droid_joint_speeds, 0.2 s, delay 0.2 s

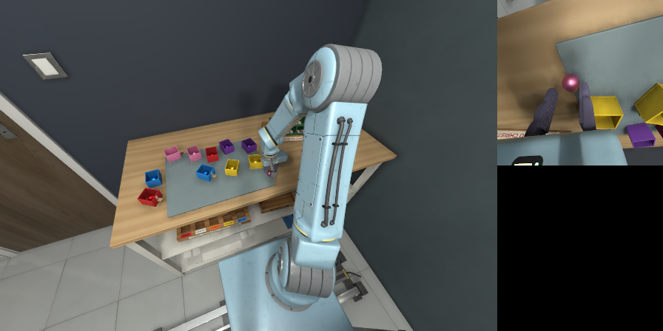R joints 26 26 20 126 -27 35 -2, 448 -73 47, 0 -1 -100, -1 100 -1, 35. Torso joints 440. Base. Camera 14 160 626, 63 -21 -75, -32 -95 0

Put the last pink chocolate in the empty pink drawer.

[-0.01, 0.03, -0.02, 0.00, -0.01, -0.04, 0.02, 0.52, 0.000, 0.000, 0.000, 0.00]
